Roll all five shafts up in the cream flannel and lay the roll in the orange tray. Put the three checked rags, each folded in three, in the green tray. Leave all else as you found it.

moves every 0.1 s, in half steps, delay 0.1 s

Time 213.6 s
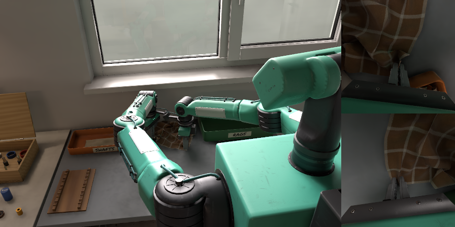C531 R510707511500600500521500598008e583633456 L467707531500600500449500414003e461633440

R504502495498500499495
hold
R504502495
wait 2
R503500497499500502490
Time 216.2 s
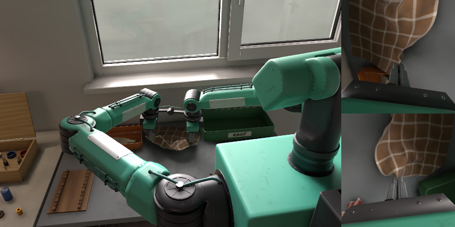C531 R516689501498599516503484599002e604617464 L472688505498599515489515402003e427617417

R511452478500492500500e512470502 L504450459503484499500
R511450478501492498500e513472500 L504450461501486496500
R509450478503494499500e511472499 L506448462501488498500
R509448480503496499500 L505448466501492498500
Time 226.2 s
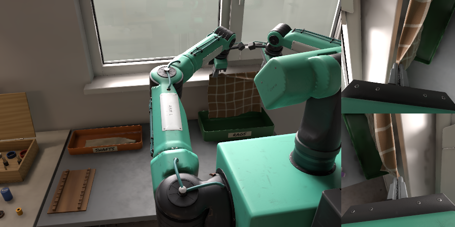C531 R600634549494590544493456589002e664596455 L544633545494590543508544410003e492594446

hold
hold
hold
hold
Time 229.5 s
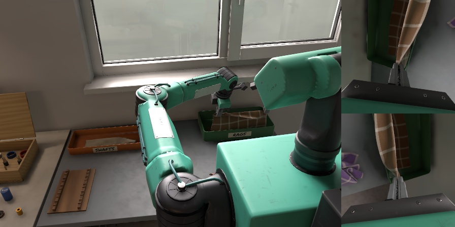C531 R603674529496595531492469595002e675611451 L547674524495595531509531405003e479611446

hold
hold
R499498497
hold
hold
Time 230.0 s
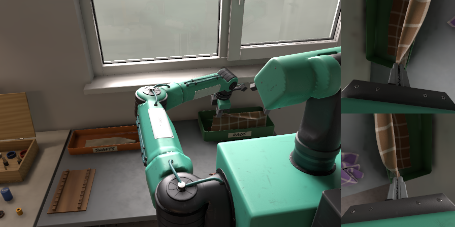C531 R603674529496595531492469595002e675611451 L547674524495595531509531405003e479611446

hold
R498504506 L499504504
R496512513 L497510510
R495520522502500501500 L496520518502500501500
R495524528504500499500 L495524522504500499500
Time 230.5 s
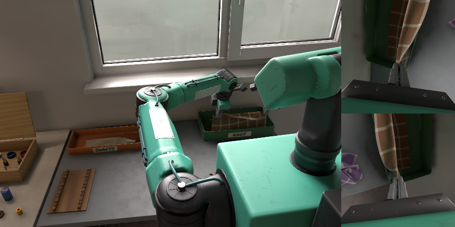C531 R603676530496595530492469595002e674612452 L547675525495595531509531405003e480612447

R497526530506500500500 L495526523
R495526530 L494524525504500501500e525518506
R495526530504500501500 L496526526504500501500e526518504
R495526530504500501500 L496524526506500500500e523516505
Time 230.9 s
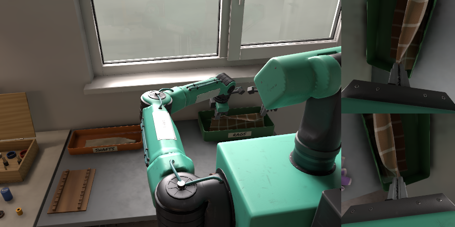C531 R602682537495594533491467594002e670616454 L546682531495594533509533406003e483616447

R494526532506500500500e482512509 L494524525e524522503
R494524532506500500500e470516514 L493524527504500501500e516514503
R494526532504500499500e469522513 L493526527504500501500e529528501
R494526532504500501500 L497524529506500502500
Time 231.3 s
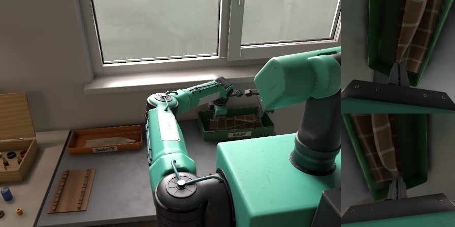C531 R601688544495593536492464593002e666619457 L545688537495593536508536407003e488619448

R496524532506500502500 L497526529506500502500
R497524530506500500500 L495522528506500500500
R497518524504500499500 L495518522
R495512517504500501500 L496512513
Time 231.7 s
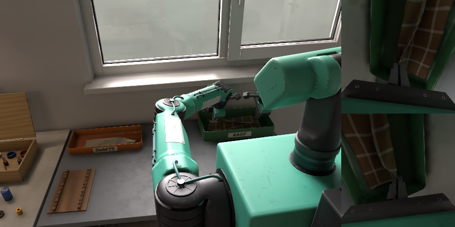C531 R601695552494592539492461592002e660623459 L545693544494592539508539408003e494625448

L498504506502500501500
L498498499
hold
R499496497
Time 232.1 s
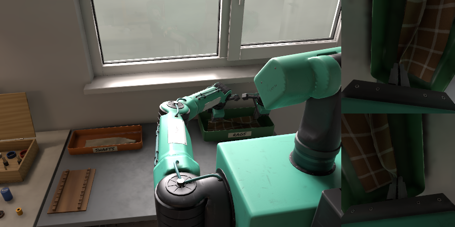C531 R600697554494591540492459591002e658625460 L545695546494592540508540409003e496627448

hold
hold
R499504497 L499504497
R499510497 L499512496
R499514497 L498518493
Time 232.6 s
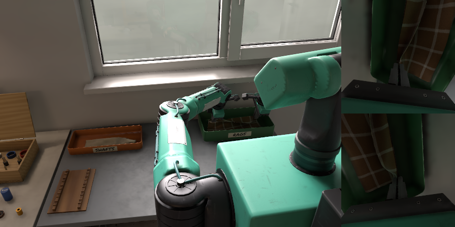C531 R600697554494591540492459591002e658625460 L545696546494592540508540409003e496627448

R499516496 L499520489
R500516487494500498500 L500520481494500498500
R500514479486500498500 L500516473486500498500
R500510473480500496500 L501510469480500496500
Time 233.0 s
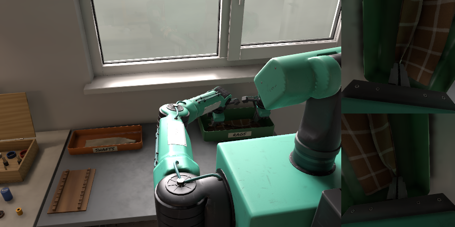C531 R601701554494592539492461592002e658627460 L545701544494592538508538408003e496629448

R501504471478500495500 L502508467478500495500
R502500475480500496500 L501504471480500496500
R500500479484500497500 L502500475484500499500
L500498485492500499500
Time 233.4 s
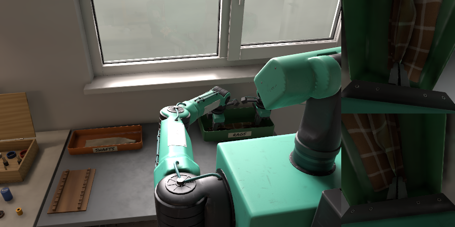C531 R601703549496597524491475596002e655628460 L545703539497597524509524403003e497631448

R500498494
hold
hold
hold
hold
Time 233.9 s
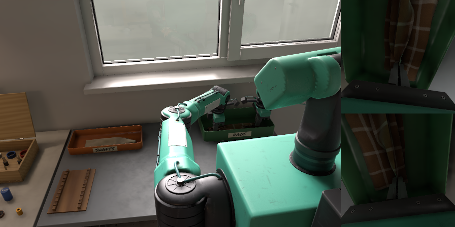C531 R601703547497598521491479597002e654628461 L546703537497598521509521403003e498631448

hold
L497498497
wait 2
L497496497
hold
R499494497 L498494499
R498488499e491494501 L497488501502500501500
R499480504504500501500e495490503 L498480508506500502500
R498476508506500500500 L495474515508500501500
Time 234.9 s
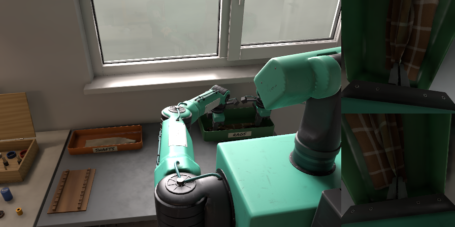C531 R601702547497598521491479597002e654627461 L545702538497598521509521403003e498631448

R496478511508500501500 L496478520508500501500e524490503
R495482515510500501500 L495484523508500501500
R496488518510500501500 L496490526510500501500
R498494520510500501500 L496496526510500501500
